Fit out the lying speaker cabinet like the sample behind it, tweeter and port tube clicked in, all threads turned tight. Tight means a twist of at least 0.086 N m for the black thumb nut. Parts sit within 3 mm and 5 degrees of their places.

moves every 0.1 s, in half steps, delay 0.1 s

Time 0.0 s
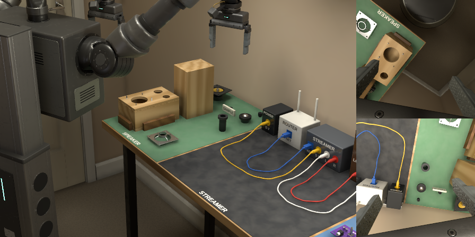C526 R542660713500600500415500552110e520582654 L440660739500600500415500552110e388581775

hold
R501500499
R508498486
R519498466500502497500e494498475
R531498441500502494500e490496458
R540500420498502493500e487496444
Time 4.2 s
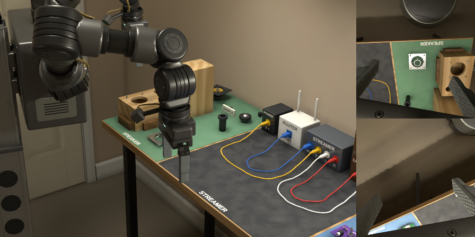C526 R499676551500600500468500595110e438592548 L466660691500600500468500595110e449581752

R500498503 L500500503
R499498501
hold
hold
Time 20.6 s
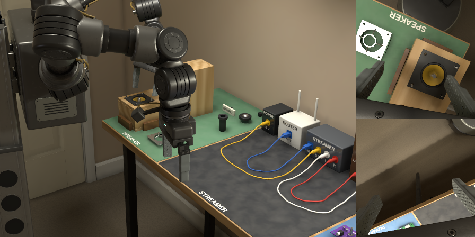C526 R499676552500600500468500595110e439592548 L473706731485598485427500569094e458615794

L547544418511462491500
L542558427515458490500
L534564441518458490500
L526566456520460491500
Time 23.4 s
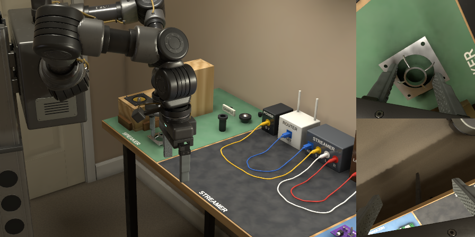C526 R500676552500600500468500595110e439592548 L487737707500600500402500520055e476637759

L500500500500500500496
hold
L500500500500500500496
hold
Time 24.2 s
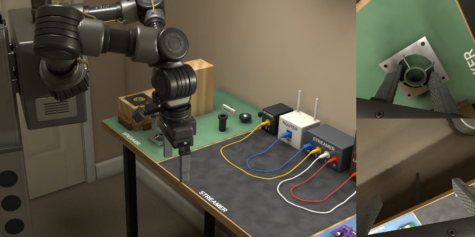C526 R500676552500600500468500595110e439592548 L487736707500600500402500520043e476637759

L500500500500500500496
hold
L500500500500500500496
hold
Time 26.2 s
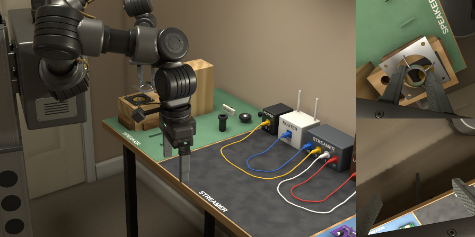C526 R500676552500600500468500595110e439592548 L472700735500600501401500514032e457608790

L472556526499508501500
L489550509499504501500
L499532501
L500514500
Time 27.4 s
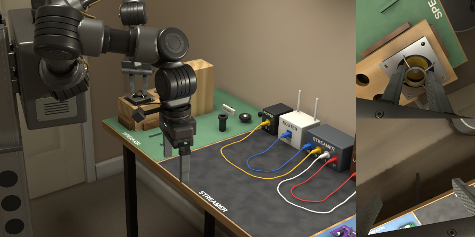C526 R500676552500600500468500595110e439592548 L465712742500600500402500518032e457617797

L500506500
L500508500
L500508500
L500508500
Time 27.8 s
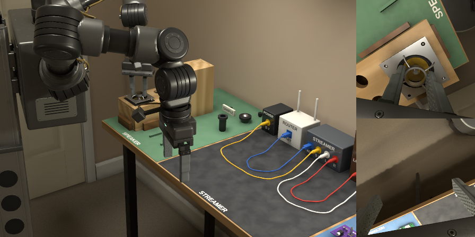C526 R500676552500600500468500595110e439592548 L466713742500600500402500518032e458618797

L500508500
L500506500
L500504500
L500502500
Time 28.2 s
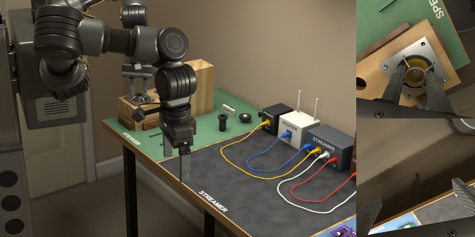C526 R500676552500600500468500595110e439592548 L466715742500600500402500518032e458620797

hold
hold
L500500500500500500511
hold
hold
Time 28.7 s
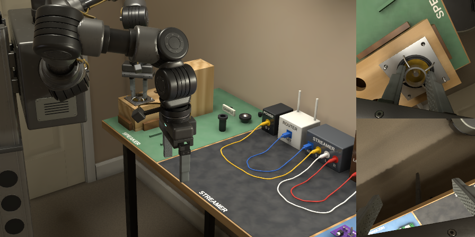C526 R500676552500600500468500595110e439592548 L466715742500600500402500518037e458620797

hold
L500496500
L500476500
L503450500500498500500
L518428495500492500500
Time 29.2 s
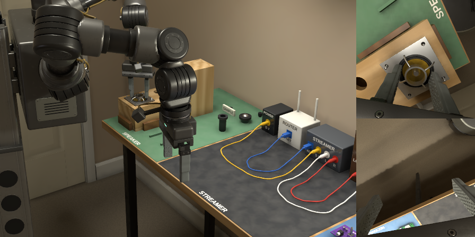C526 R500676552500600500468500595110e439592548 L466713742500600500402500518043e458619797

L539420491499484499500e476438491
L566430483497474500500
L590446478496466502500
L606468479496458502500
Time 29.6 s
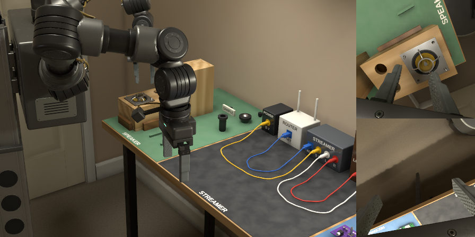C526 R499676552500600500468500595110e439592548 L473699740500600499400500507043e454608795

L613484486496454499500
L614498490496450499500
L613508497496450499500
L613518500496448496500
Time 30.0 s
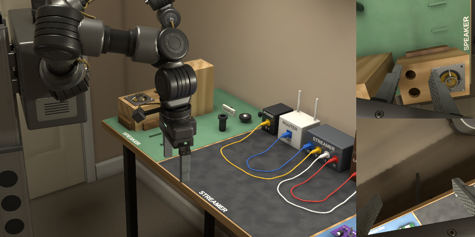C526 R500676552500600500468500595110e439592548 L495694736500600495403499476043e459609787

L615524504496448496500
L613528506496450496500
L611532509497456494500
L599532509497464494500
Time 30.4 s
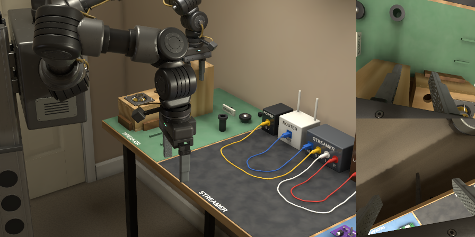C526 R500676552500600500468500595110e439592548 L519698737503600493418498443043e467616777

L587530511497474494500
L568524510497482494500
L550520509498490496500
L526510505
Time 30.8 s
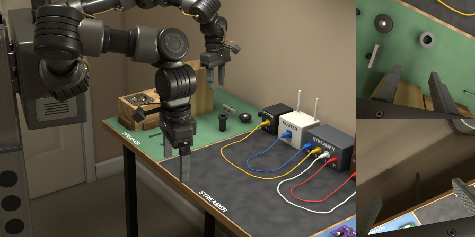C526 R500676552500600500468500595110e439592548 L536703738508599491431499428043e473624765

L509504503
L501500501500500497500
hold
hold
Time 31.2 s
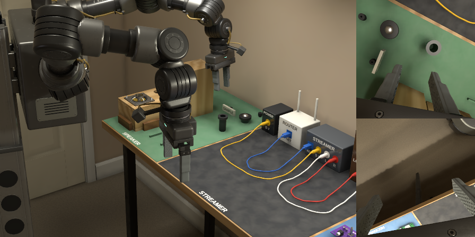C526 R500676552500600500468500595110e439592548 L540705739509599491432499427043e474626762

hold
L499500501 B500500499
R497500497 L497500506500498500500 B500500497
R491500495500502500500 L496500510 B500500493
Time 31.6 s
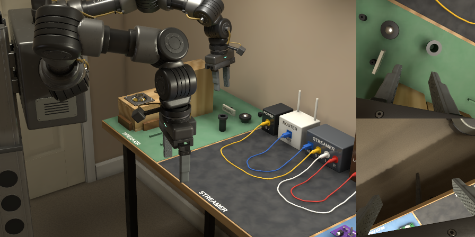C526 R499676551500600500468500595110e439592548 L540705739509599491432500427043e474626763

R488498492 L495500511500498500500 B500500489
R486498489500504500500 L493500513500498500500 B500500486
R486500486 L491498519500496500500 B500500484
R486500489500502500500 L488498527500494500500 B500500482
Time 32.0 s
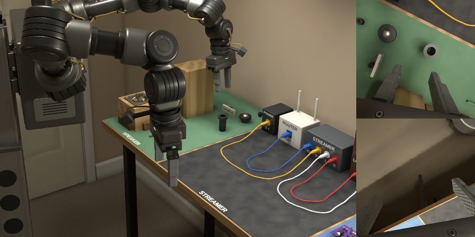C526 R493676546500600500473500596110e433592546 L541705736509599491431500428043e476626763

R488500492500502500500 L487500534500494500500 B500500480
R489498495 L485500539500492500500 B500500479
R491498495500502500500 L485500541501492501500 B500500478
L483500544501492501500 B500500478
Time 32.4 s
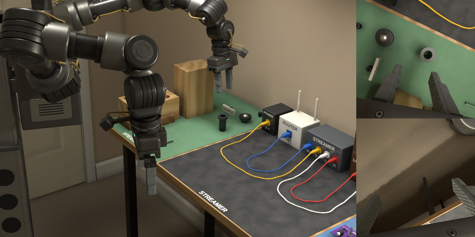C526 R482676538500600500480500598110e422592543 L542705734509599491430500429043e479625766

R499500499 L481500546500492500500 B500500479
R501500501 L483500547500492500500 B500500481
R504500504 L483500547500492500500 B500500483
R506500506 L486500544500492500500 B500500484
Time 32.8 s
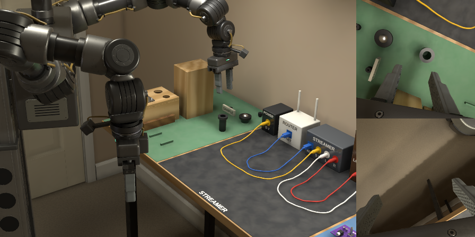C526 R473676532500600500487500599110e413592541 L542705734509599491430500429043e482624769

R509500505500498500500 L485500539500492500500 B500500487
R510500507 L487500531500494500500 B500500490
R514500508500496500500 L489500529500494500500 B500500494
R517498511 L491500524
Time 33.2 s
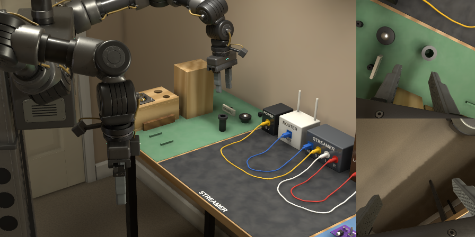C526 R469676530500600500490500599110e409592540 L541705735510599491431500428043e484624774

R517498511500496500500 L492500520499496501500
R514500508 L495500517
R509500505500498500500 L496500510500498500500
hold
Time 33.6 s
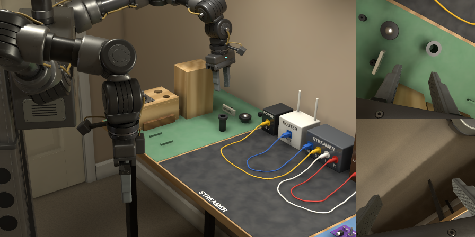C526 R472676532500600500488500599110e411592540 L540705739509599491432499427043e483624777

hold
R500500500
hold
hold
L516508507
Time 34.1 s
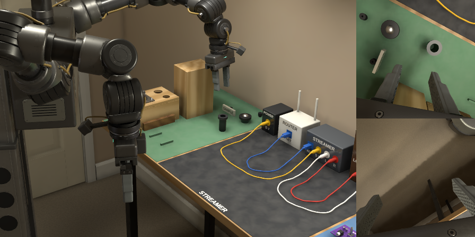C526 R472676532500600500487500599110e412592540 L540705739509599491432500426043e482624778

L536518512499502499500
L554530516497504497500
L567538517496504496500
L571546515497504494500
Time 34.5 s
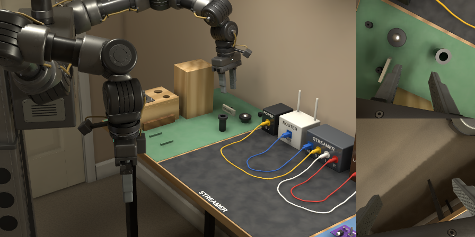C526 R472676532500600500487500599110e412592540 L548709742510599490431499427043e484627774

L568552510497504494500
L554554507497504494500
L537552505497504494500
L520544505
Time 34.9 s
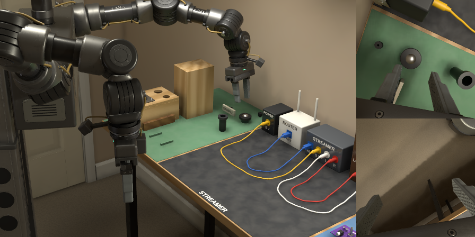C526 R472676532500600500487500599110e412592540 L560720744513598487429500429043e489637762

L509534503
L501518501
L500508500
hold
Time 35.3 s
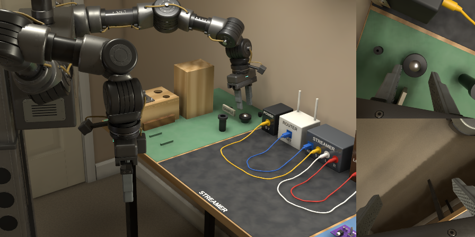C526 R472676532500600500487500599110e412592540 L562725744514598486429500430043e490643759

hold
hold
L500510500500500500519
L501522499
L503530497
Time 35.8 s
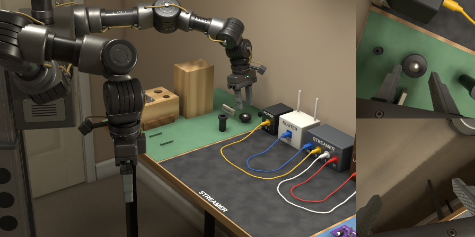C526 R472676532500600500487500599110e412592540 L562726744514598486429500430043e490644759

L504532496
L504530496
L504526496
L501518499
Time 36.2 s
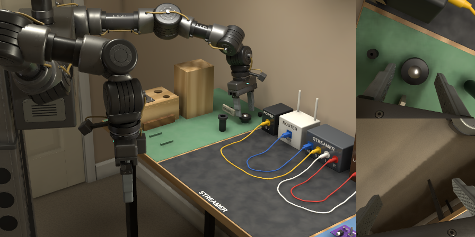C526 R472676532500600500487500599110e412592540 L563732743514598486429500430062e491649756

L501512499
hold
L500502500
hold
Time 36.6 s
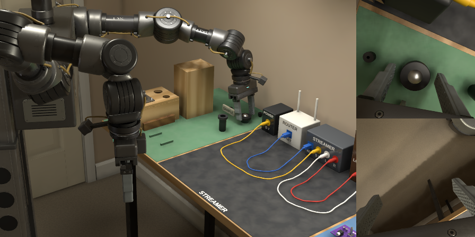C526 R472676532500600500487500599110e412592540 L563735743514598486429500430062e491652754

hold
L500500500
L500500500500500500496
hold
hold
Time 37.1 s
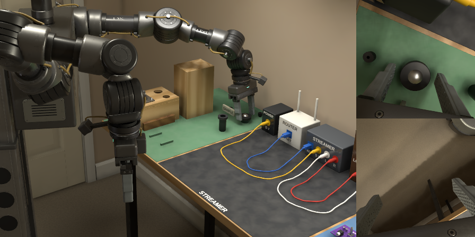C526 R472676532500600500487500599110e412592540 L563735743514598486429500430062e491652754

L500500500500500500496
hold
L500500500500500500496
hold
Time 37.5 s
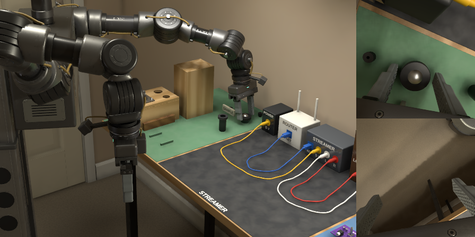C526 R472676532500600500487500599110e412592540 L563735743514598486429500430055e491652754

L500500500500500500496
hold
L500500500500500500496
hold
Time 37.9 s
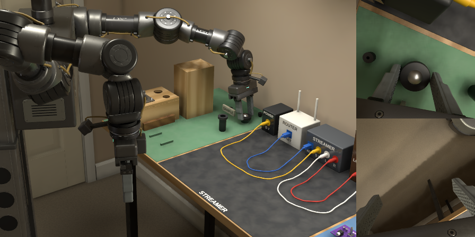C526 R472676532500600500487500599110e412592540 L563735743514598486429500430047e491652754

L499500501500500500496
hold
L499500501500500500496
L500486500
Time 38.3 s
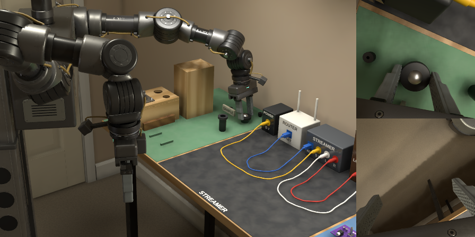C526 R472676532500600500487500599110e412592540 L563735743514598486429500430044e491652754

L500462500
L487436496
L464418491499502501500
L439412486500506503500
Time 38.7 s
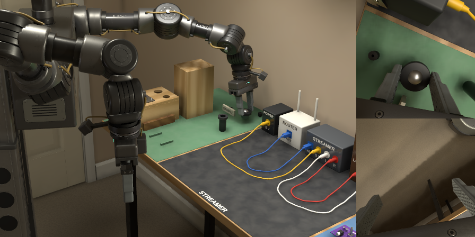C526 R473676532500600500487500599110e412592540 L563729743514598487429500430044e491646757

L422416481502508504500
L410426478503508503500
L408432478503508503500
L402438481
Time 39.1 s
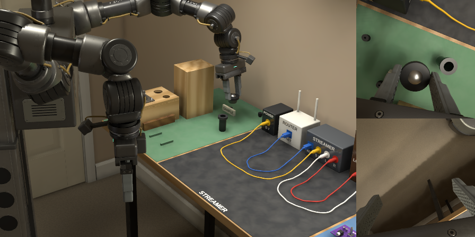C526 R472676532500600500487500599110e412592540 L548712739513598487426501433044e485631774

L398442483500504503500
L392450486e459452555
L389456489499502501500e456448549
L388464493e456458549
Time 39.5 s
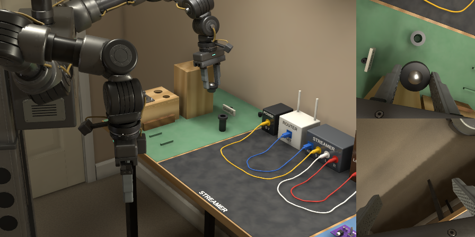C526 R472676532500600500487500599110e412592540 L528700735512598487424501435044e478621787

L388468499497498503500e457472551
L389476513496494502500e453482558
L393484531497492500500e446488565
L405496553497490500500e439498569
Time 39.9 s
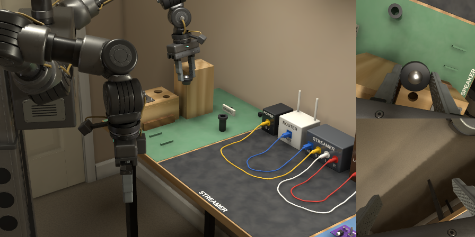C526 R472676532500600500487500599110e412592540 L506693735513598486425501434044e468614798

L418506574499486501500
L433520588499484501500
L443534595500484503500
L455550582500488503500
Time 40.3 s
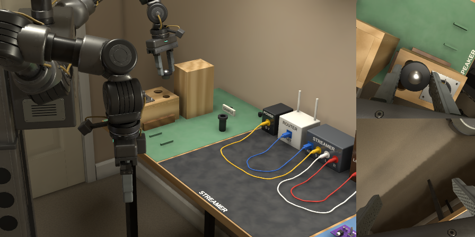C526 R472676532500600500487500599110e412592540 L489694749515598486431501428044e454616814

L473566552500492500500
L486568523
L496556507501498501500e507530504
L500536500
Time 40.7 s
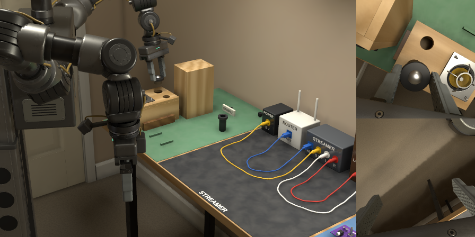C526 R472675532500600500487500599110e412592540 L482706761516598487435500424044e447626823

hold
hold
hold
hold
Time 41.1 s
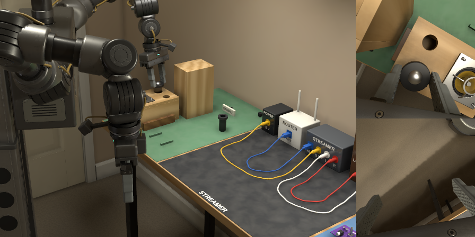C526 R472676532500600500487500599110e412592540 L482711761515598487436500424044e448628823

L501502499
L501506499
L500508500
L500508500
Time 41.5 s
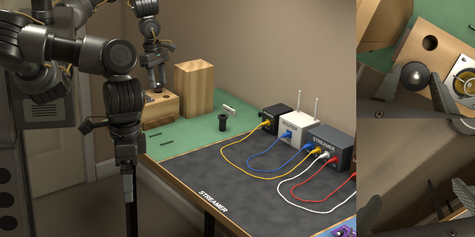C526 R472676532500600500487500599110e412592540 L483712761515598487436500424044e448629823

L500508500
L500508500
L500510500
L500512500
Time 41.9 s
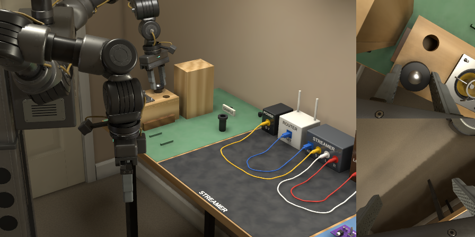C526 R472676532500600500487500599110e412592540 L483713761515598487436500424044e449630823

L500512500
L500512500
L500510500
L500508500
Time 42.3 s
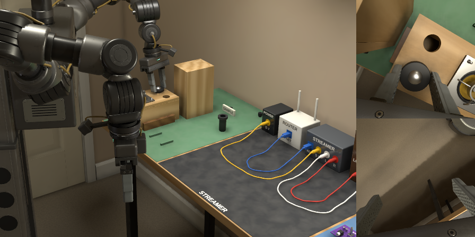C526 R472676532500600500487500599110e412592540 L483716761515598487436500424044e449632823

hold
hold
L499502501500500500510
L499500501500500500508
hold
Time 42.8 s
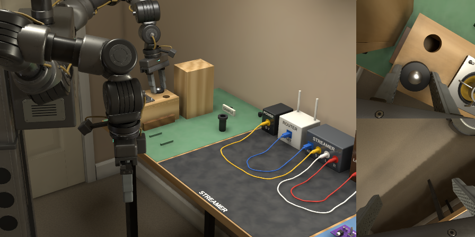C526 R472676532500600500487500599110e412592540 L483717761515598487436500424045e449632823

L500500500
hold
L497496500507500507500
L496490502515500517500
